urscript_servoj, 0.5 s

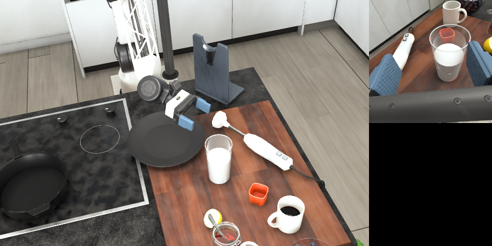R joints -1 -15 40 102 115 45 44, 787 136 242, 73 65 -19, 67 -74 6, 94. Camera 1868 -100 1283, -71 12 -69, 23 97 -7
servoj([-0.0205, -0.2623, 0.7040, 1.7739, 2.0057, 0.7827, 0.7686])
rq_move(0)

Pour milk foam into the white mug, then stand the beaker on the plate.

servoj([-0.0064, -0.2473, 0.7778, 1.7338, 2.2287, 0.8477, 0.6522])
